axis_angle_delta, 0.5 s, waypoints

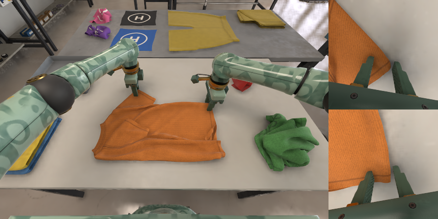R 549 -198 17, 1 0 -100, 100 0 1, 37. L 634 134 16, 0 0 -100, 100 1 0, 36. Base. Head 0 54. Camera 159 0 515, 59 0 -81, 0 -100 0

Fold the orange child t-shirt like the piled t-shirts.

right position: 0.0 0.0 -0.6
left position: 0.0 0.0 -0.5
